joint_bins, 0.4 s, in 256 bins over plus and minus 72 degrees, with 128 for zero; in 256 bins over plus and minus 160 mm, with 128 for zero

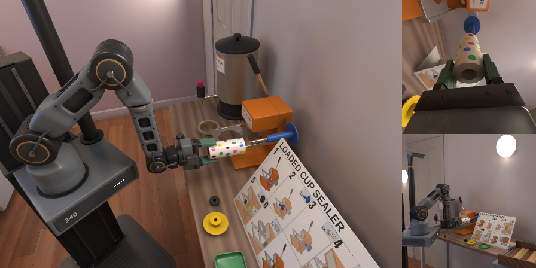R joints -52 47 131 -3 -85 -102, 351 393 990, 57 82 -5, -14 16 98, 53. Torso joints 584. Base. Camera 783 -74 1585, -55 54 -63, 73 68 -6

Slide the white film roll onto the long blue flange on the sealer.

127 132 122 129 126 124 123 128 128 128 128
